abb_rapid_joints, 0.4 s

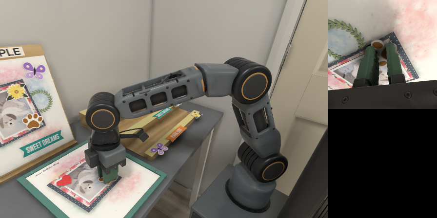R joints -55 23 86 0 71 -30, 338 400 24, 0 0 -100, -100 9 0, 16. Torso joints 192. Base. Camera 6 596 416, 57 -69 -45, -74 -66 8
MoveAbsJ [-55.1,23.2,85.5,0.1,71.2,-29.6], vmax, fine, tool0;
g_MoveTo 15.5;
Set_torso [192.0];
Set_base [0.0,0.0,0.0];

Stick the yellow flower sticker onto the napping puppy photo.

MoveAbsJ [-55.1,22.7,84.7,0.1,72.5,-29.6], vmax, fine, tool0;
